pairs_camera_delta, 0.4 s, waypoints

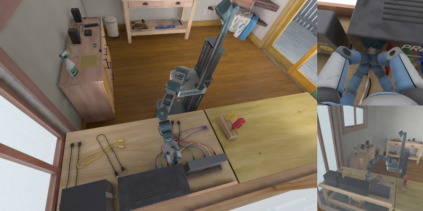R 102 380 959, 23 96 17, -87 12 49, 9, tips 0 -11 153, 7 0 152, 0 17 156, -17 0 156. Base. Camera 1083, 7 -57 -82

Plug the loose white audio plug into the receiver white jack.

position x=+6 y=+7 z=-3 rotation rx=-0.3 ry=-0.1 rz=-0.1 grip=-1 thumb thumb_x=+0 thumb_y=-2 thumb_z=+1 index index_x=+3 index_y=+0 index_z=+1 middle middle_x=+0 middle_y=-8 middle_z=-3 ring ring_x=+7 ring_y=+0 ring_z=-3 | base forward=+0 left=+0 turn_left=+0.0
